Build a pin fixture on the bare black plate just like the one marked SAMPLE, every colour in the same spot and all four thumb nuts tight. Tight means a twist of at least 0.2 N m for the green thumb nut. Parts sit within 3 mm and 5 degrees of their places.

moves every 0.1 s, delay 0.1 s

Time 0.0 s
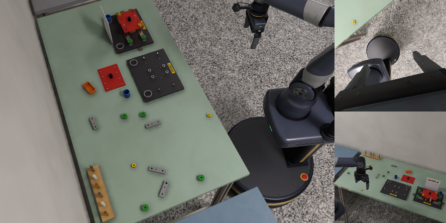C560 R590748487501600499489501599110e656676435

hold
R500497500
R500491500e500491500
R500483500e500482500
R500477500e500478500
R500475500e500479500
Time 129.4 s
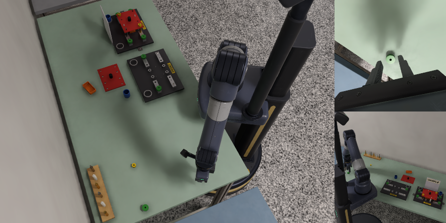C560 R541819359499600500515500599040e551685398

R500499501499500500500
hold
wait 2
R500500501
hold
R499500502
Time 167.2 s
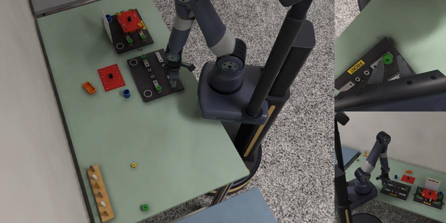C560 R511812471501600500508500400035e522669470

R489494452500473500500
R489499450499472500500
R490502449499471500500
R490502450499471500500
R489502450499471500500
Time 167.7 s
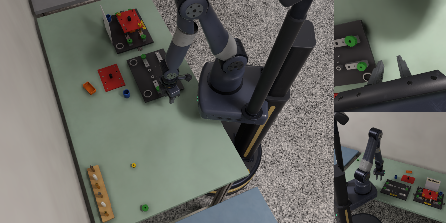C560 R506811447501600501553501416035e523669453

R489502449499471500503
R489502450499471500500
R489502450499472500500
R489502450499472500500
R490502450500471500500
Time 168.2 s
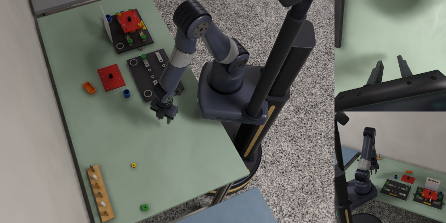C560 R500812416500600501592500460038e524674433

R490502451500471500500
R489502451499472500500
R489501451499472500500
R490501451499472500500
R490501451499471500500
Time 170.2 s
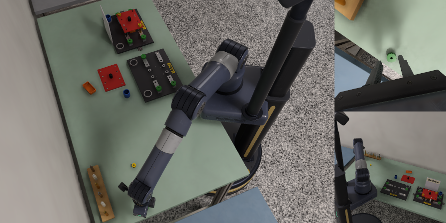C560 R483820327500600500520500598041e522719390

hold
hold
hold
R501498501
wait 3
R501508502
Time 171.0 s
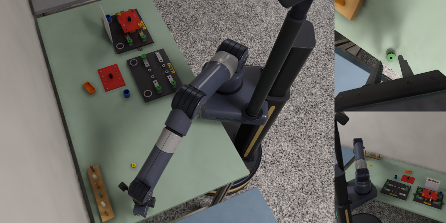C560 R483820327500600500520500598041e522719390

R502516503500499499492
R501517503
R500513501
R501507501
hold
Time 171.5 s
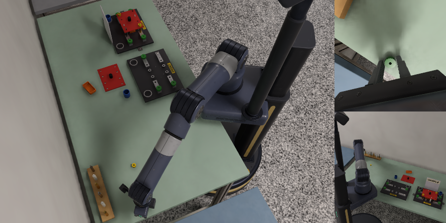C560 R483827327501600500519500598033e521723389

hold
R500499501500500500487
hold
hold
hold
hold
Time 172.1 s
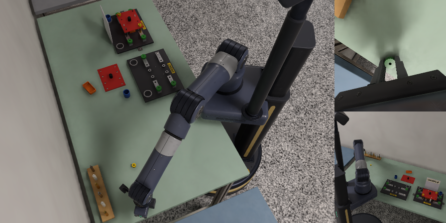C560 R483827327501600500519500598025e521723389

R501500501500500500494
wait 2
R501487509500498500500
R502475519500494500500
R502475533500489501500
R504485546500484500500
R504491552500482500500
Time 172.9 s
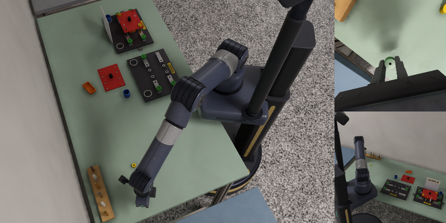C560 R484819341501600500503500600025e522707396

R504494552501482500500
R504496552501482500500
R503497551501482500500
R503497552501482500500
R504497552501482500500
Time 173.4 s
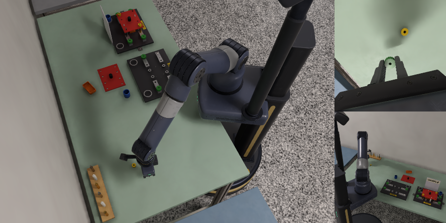C560 R485817366501600500472500596025e521694407

R504497552500482500500
R504497553500482500500
R503497552501483500500
R503497551501483501500
R504497552501482501500
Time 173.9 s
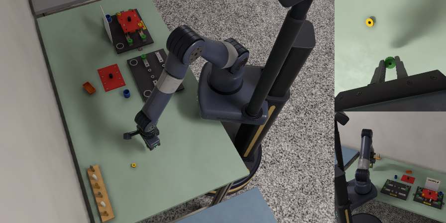C560 R486815394501600500442500581025e519684421

R504497552501482500500
R504497551500482500500
R504497551500482500500
R504497552501482500500
R503497552501482500500
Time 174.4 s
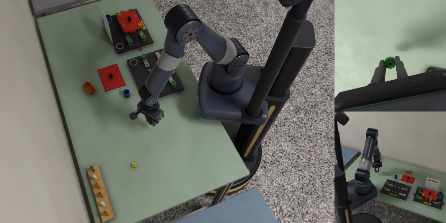C560 R487814425500600500416500554025e517676440

R503497552501482501500
R504496553501482501500
R504496551501482500500
R503497552501481500500
R503497551501482500500
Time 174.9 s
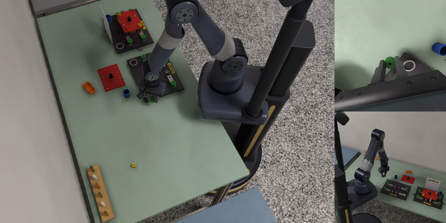C560 R488812451500600500403500526025e516673454

R503497552501482500500
R504497553501482500500
R504497552501482500500
R503497551501482500500
R503497552501482500500
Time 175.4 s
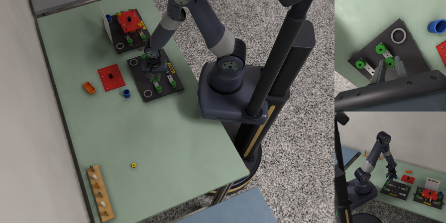C560 R489811482500600499401500488025e519672475

R503497552501482500500
R503497552501482500500
R503497551501482500500
R503497551501482500500
R503499550501483500500
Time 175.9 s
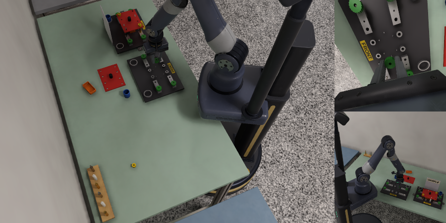C560 R490809507500600499409499458025e522673488

R503502548501484500500
R502511536501487499500
R501518523501491500500
R500514511501496500500
hold
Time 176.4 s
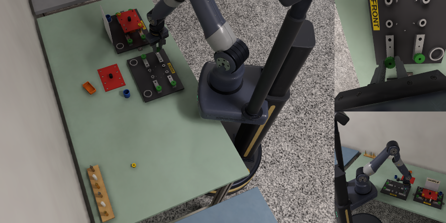C560 R491815526500600500421500438025e522679502

hold
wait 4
R501500499
hold
hold
hold
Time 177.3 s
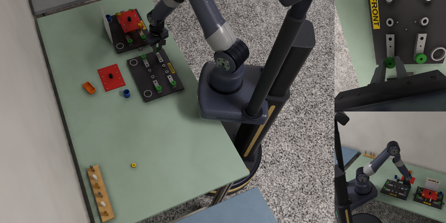C560 R491815526500600500421500438025e521680502

R500502499
R499504499499500500500
R499505500
R500505500
R501506500
R501506500
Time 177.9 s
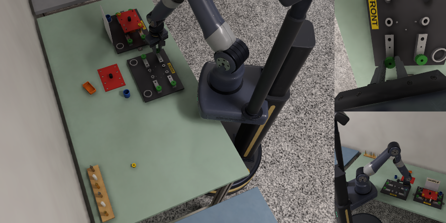C560 R490817526500600499421500438025e520682503

hold
hold
R500500500500523500500
R500500500500546500500
R500500499500554500500
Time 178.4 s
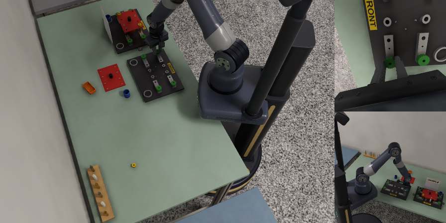C560 R491819526500600499414500449025e519683504

R500500499500555500500
R501500499500555500500
R501500499499555500500
R500500499499555500500
R500500499500555500500
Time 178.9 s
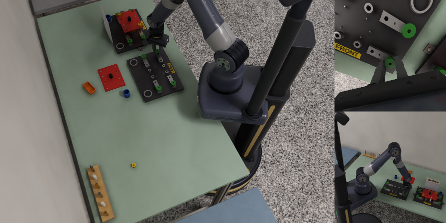C560 R491819526500600500413500549025e519683504

R500500499500554500500
R500500499499555500500
R500500499499555500500
R500500499500555500500
R500500499500555500500
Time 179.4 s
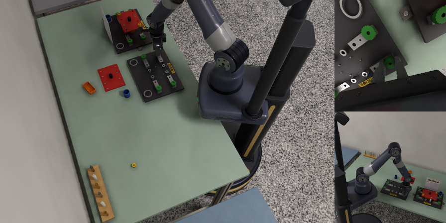C560 R491819526501600499498501600025e519683504

R500500499500554501500
R500500499500555501500
R499500499499555500500
R499500499499555500500
R499500499500555501500
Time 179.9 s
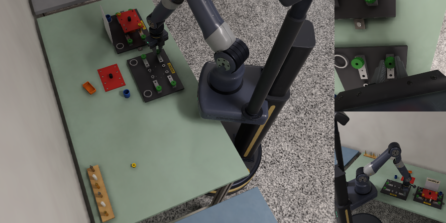C560 R491819526501600499585500552025e519683504

R499500499500555501500
R499500500500555500500
R499500500500554500500
R499500500500555501500
R500500500500555501500
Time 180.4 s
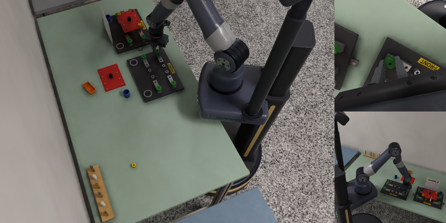C560 R491819526501600499583499444025e519683504

R500500500500555501500
R500500500500555500500
R500500500500555500500
R500500500500555500500
R500500500500551500500
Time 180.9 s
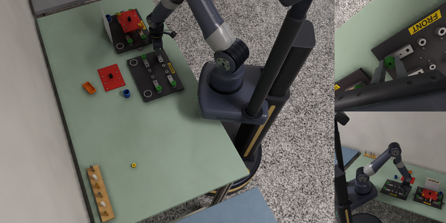C560 R491819526501600499503499400025e519683504

R500500500500532500500
R500500500500511500500
hold
hold
R500500500500500500510
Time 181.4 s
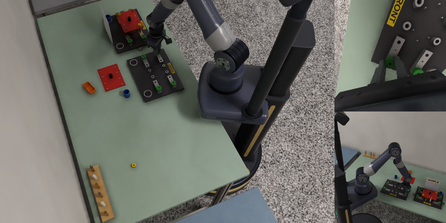C560 R491819526501600499455499410025e519683504

R500500500500500500508
hold
hold
R501500499500496500500
R501500499500477500500
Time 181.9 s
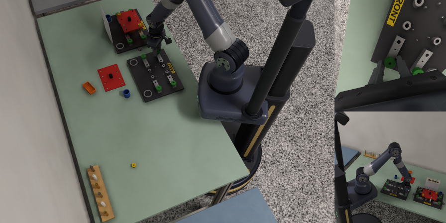C560 R490819526501600499456499410033e519683504

R501499500500456500500
R500499500500446501500
R500499500500445501500
R501500500501446500500
R501500500501445500500
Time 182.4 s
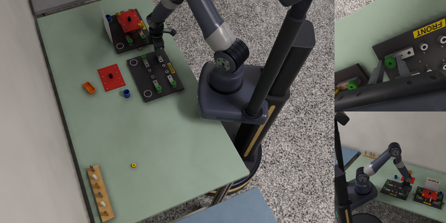C560 R490819526500600500549500413033e519683504

R501500499500445500500
R501499499500445500500
R501499500500446500500
R500499500500445500500
R500500500500445500500
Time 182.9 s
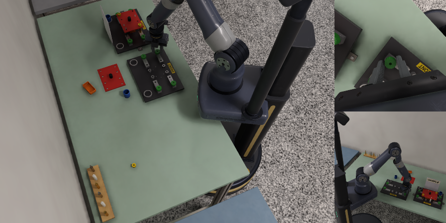C560 R490819526500600500599500488033e519683504

R501500500500445500500
R501500500500446500500
R501499499500446500500
R500499499500444500500
R500500500500445500500
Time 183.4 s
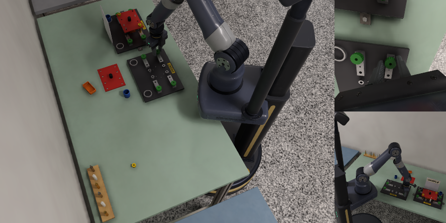C560 R490819526500600499552501586033e519683504

R501500500501445500500
R501499500501445500500
R501499500500446500500
R500500500500445500500
R500500500500446500500
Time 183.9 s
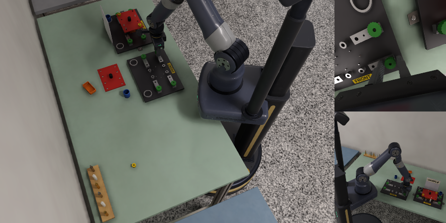C560 R490819526500600499452501588033e519683504

R500499499500445500500
R501499499500445500500
R501500500501445500500
R501500500501445500500
R501500500500446500500
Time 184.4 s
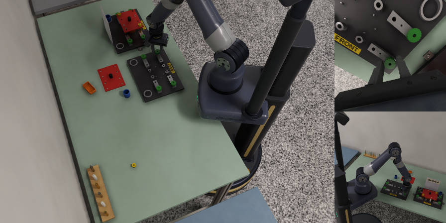C560 R490819526501600500401501512033e519683504

R501499500500446500500
R500499500500449500500
R500499499500468500500
hold
R501500500
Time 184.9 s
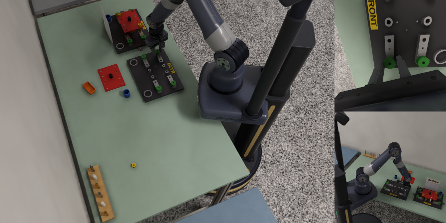C560 R490819526501600500422500437033e519683504

R501500500500500500487
hold
hold
hold
R500499500500504501500
